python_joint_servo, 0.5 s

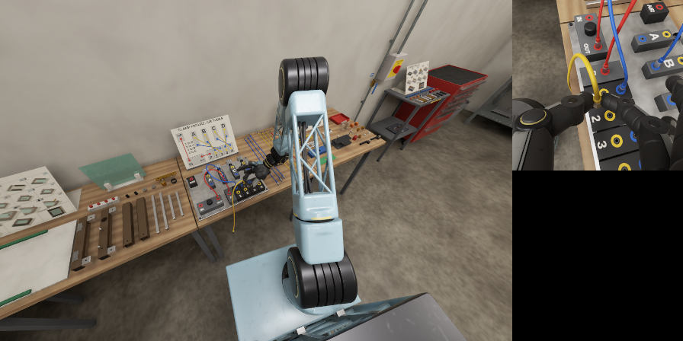R joints 11 46 -3 116 66 52 -67, 628 56 1015, 5 70 -71, 100 -9 -2, 6, tips 0 -16 174, 30 95 176, 0 13 177, -30 103 173. Torso joints 686. Base. Head -17 49. Camera 15 180 1835, 63 -20 -75, -30 -96 0
arm.servo_j([0.200, 0.810, -0.053, 2.027, 1.159, 0.900, -1.168])
arm.gripper.move(0.006)
arm.move_thumb(0.000, -0.016, 0.174)
arm.move_index(0.030, 0.095, 0.176)
arm.move_middle(0.000, 0.013, 0.177)
arm.move_ring(-0.030, 0.103, 0.173)
torso.move(0.686)
base.move(0.000, 0.000, 0.000)
head.move(-0.301, 0.850)

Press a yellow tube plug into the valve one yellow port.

arm.servo_j([0.174, 0.866, 0.009, 2.013, 1.285, 0.811, -1.191])
arm.gripper.move(0.000)
arm.move_thumb(0.000, 0.004, 0.164)
arm.move_middle(0.000, -0.021, 0.158)
arm.move_ring(-0.030, 0.108, 0.170)
head.move(-0.298, 0.850)
